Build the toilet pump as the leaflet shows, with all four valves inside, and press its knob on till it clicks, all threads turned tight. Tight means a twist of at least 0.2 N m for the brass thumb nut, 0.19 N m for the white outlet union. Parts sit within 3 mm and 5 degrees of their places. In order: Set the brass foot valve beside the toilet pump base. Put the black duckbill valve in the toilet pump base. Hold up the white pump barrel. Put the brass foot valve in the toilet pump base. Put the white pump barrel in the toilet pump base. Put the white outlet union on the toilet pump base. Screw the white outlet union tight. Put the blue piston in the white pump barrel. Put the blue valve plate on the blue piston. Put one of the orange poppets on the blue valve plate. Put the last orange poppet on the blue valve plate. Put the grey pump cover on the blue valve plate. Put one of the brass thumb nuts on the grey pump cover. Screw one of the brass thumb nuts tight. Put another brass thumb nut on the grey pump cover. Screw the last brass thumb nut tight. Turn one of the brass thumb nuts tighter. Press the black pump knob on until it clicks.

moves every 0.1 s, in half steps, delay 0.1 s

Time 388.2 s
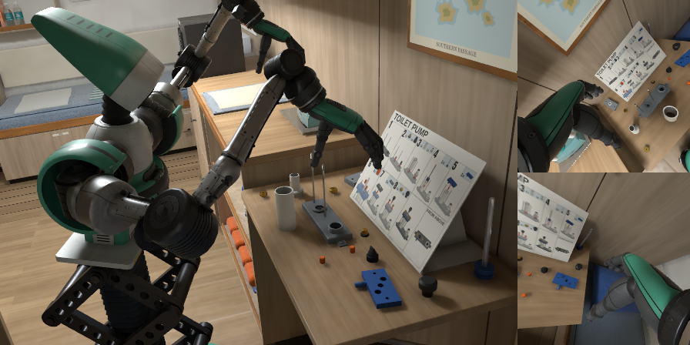C525 R534595470500600500600500490096t515488623i521606624m504606625r487607622l472604602e460597423 L509577590500600500400500510096t515512623i521394624m504394625r487393622l472396602e440579644

hold
R500500502
R500504506504500502500
R501512516512500502500
R503522528520500505500e498510498
R502530540528502509500e498510498
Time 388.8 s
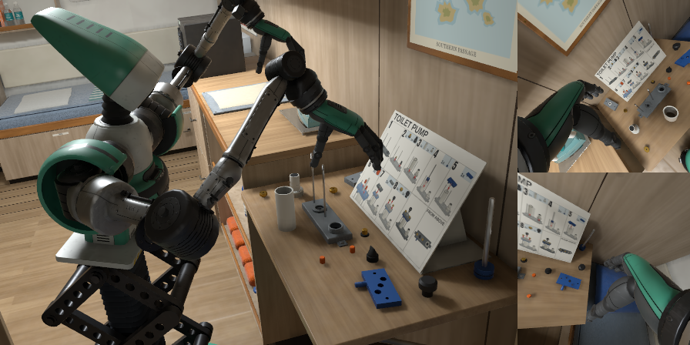C525 R534598473498600507600502491096t515488623i521606624m504606625r487607622l472604602e460599423 L509577590500600500400500510096t515512623i521394624m504394625r487393622l472396602e440579644

R500534550536504513500e498514498
R498540560543506516500e500522498
R495542570551508520500e498526498
R493542578561512528500e498528498
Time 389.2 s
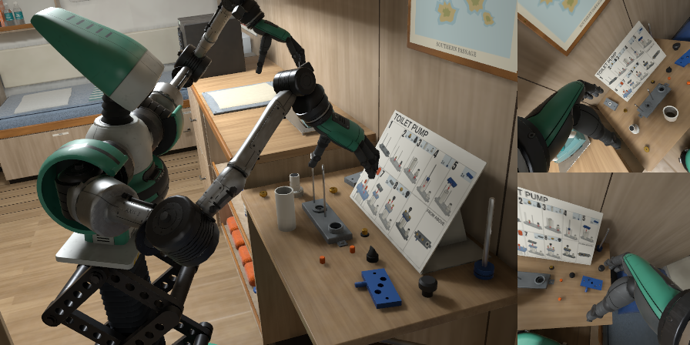C525 R534604484490595530599513490096t515488623i521606624m504606625r487607622l472604602e460601423 L509577590500600500400500510096t515512623i521394624m504394625r487393622l472396602e440579644

R489536586569516535500e498530500
R485534587574522545500e496536498 L498500500
R485524587580528553500e494538498
R489516582584532565500e492540498
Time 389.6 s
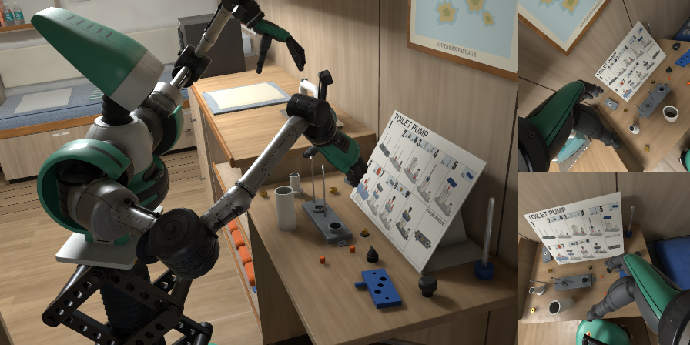C525 R530611505474559577587549493096t515488623i521606624m504606625r487607622l472604602e459609423 L509577590500600500400500510096t515512623i521394624m504394625r487393622l472396602e440579644

R495504574587538577500e492542500
R506500560591542590500e488546500
R520498543592546602500e486548497
R537502521592548614500e484548497
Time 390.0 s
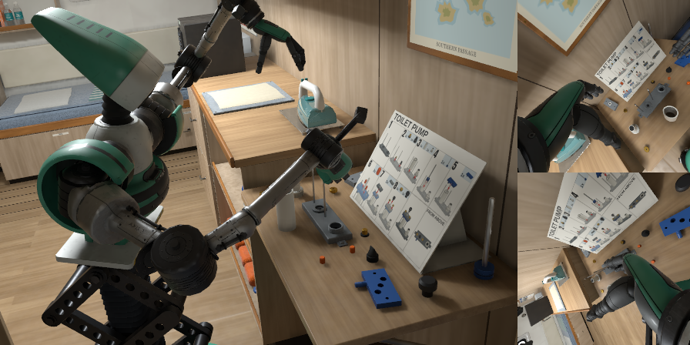C525 R532608519485488598545588517096t515488623i521606624m504606625r487607622l472604602e457617423 L509577590500600500400500510096t515512623i521394624m504394625r487393622l472396602e440579645

R554514502591550624500e482550499
R567532483591550634500e478548499
R575550467593550640500e478546499
R576558459593548640500e480540499
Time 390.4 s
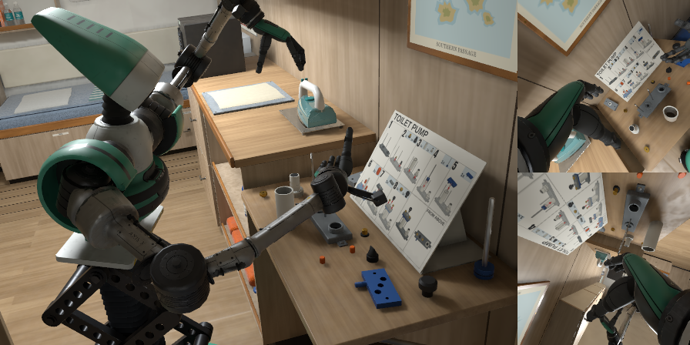C525 R547611516550447569481571568096t515488623i521606624m504606625r487607622l472604602e454627423 L509577590500600500400500510096t515512623i521394624m504394625r487393622l472396602e440579644

R567548467589546628500e486526499
R551524480580544609500e494506500
R530504495567540591500
R512492502555538578500
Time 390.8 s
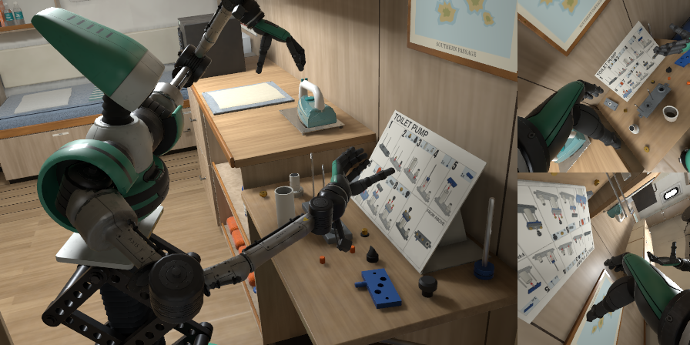C525 R560619509595481524476502597096t515488623i521606624m504606625r487607622l472604602e452629423 L509577590500600500400500510096t515512623i521394624m504394625r487393622l472396602e440579645

R502496502549536572500
R498504490547538572500
R499516476545540570500
R500522460541542568500
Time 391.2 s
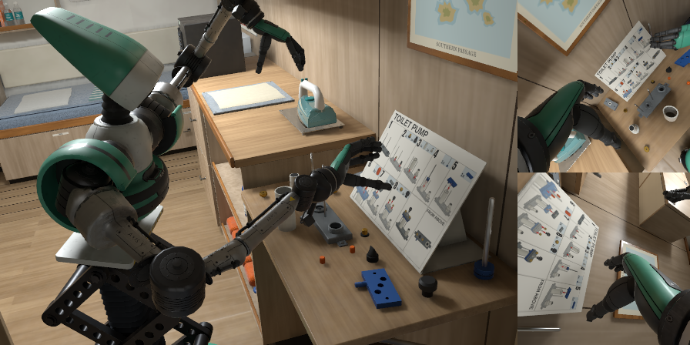C525 R560621508598521503504468595096t515488623i521606624m504606625r487607622l472604602e454626423 L509577590500600500400500510096t515512623i521394624m504394625r487393622l472396602e440579645

R496528452539544566500
R490530448538546564500
R482532451536544561500
R474532457530540557500
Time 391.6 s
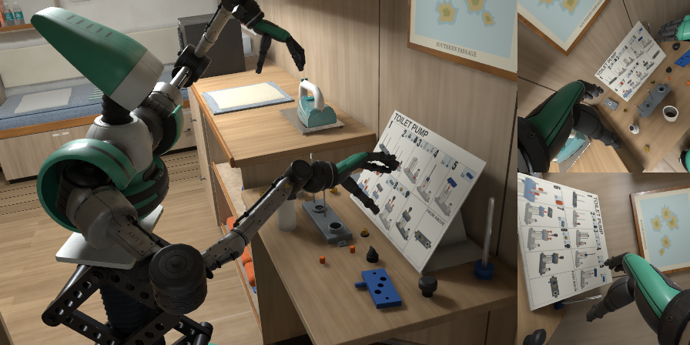C525 R558630496573568487553456572096t515488623i521606624m504606625r487607622l472604602e454624423 L509577590500600500400500510096t515512623i521394624m504394625r487393622l472396602e440579645

R467532463526538555500
R461532464524536553500
R459536462524536551500
R458542456522534551500
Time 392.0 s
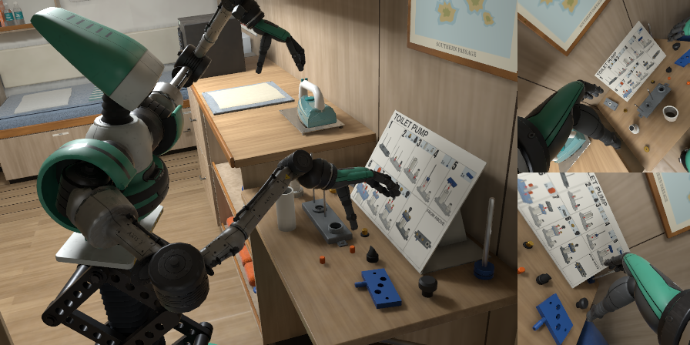C525 R550636490544589487580468551096t515488623i521606624m504606625r487607622l472604602e455624423 L509577590500600500400500510096t515512623i521394624m504394625r487393622l472396602e440579645

R460544456520532549500
R466542459518530543500e492498490
R471534465517524535500e492496490
R477526473511518526500e492496490
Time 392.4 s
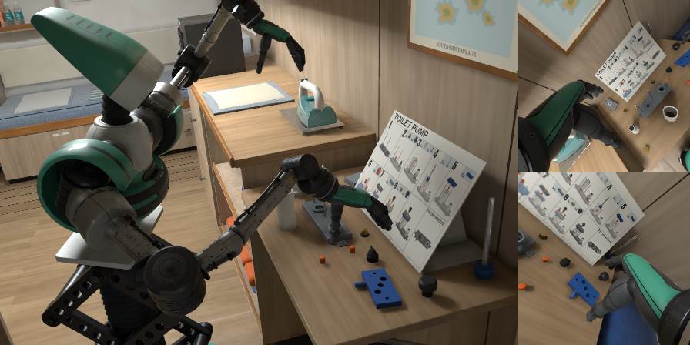C525 R542646482512599495595490529096t515488623i521606624m504606625r487607622l472604602e453624421 L509577590500600500400500510096t515512623i521394624m504394625r487393622l472396602e440579645

R485516483507512518500
R490510492504508510500
R496502496
hold
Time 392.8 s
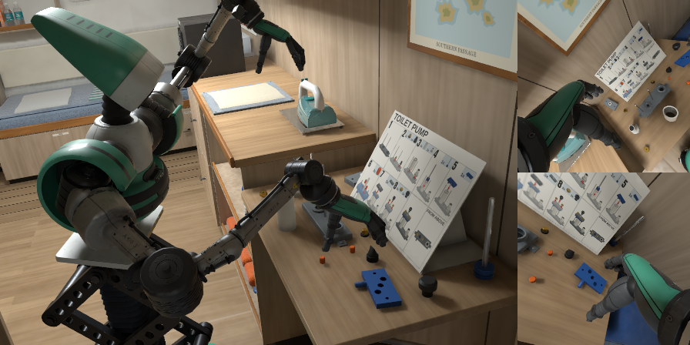C525 R538649479500600500598500521096t515488623i521606624m504606625r487607622l472604602e452624420 L509577590500600500400500510096t515512623i521394624m504394625r487393622l472396602e440579644

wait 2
B503505500
B509516500
B516531500
B522541500
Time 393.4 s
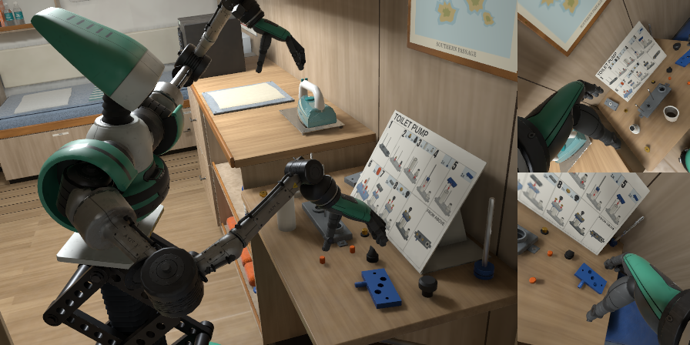C525 R540649481501600500598499521096t515488623i521606624m504606625r487607622l472604602e456624425 L510576592501600501401501510096t515512623i521394624m504394625r487393622l472396602e444579650

B523543500
B520536500
B512522500
hold
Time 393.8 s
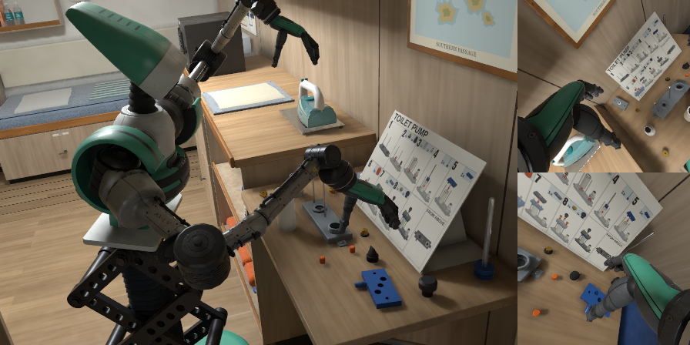C525 R552649499500600499598501521096t515488623i521606624m504606625r487607622l472604602e465624439 L523578610500600500400500510096t515512623i521394624m504394625r487393622l472396602e453579663

hold
R494498492
hold
hold
